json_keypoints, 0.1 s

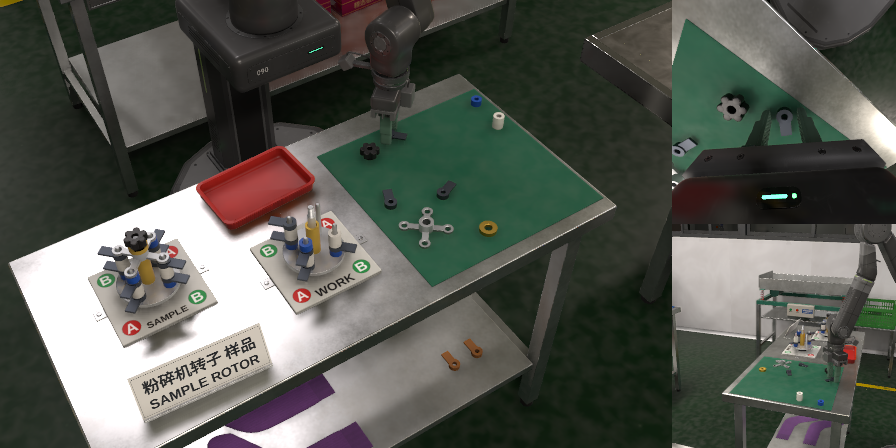R 434 64 727, 0 0 -100, -65 76 0, 37. Base. Camera 1450 -664 1802, -59 35 -73, 54 84 -3
{"arm": {"points": [434.9, 64.2, 847.0, 453.2, 42.1, 727.0, 415.7, 85.4, 727.0]}, "base": [0.0, 0.0, 0.000]}

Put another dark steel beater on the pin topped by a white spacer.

{"arm": {"points": [434.9, 63.9, 846.3, 446.6, 49.4, 726.3, 422.3, 77.6, 726.3]}}
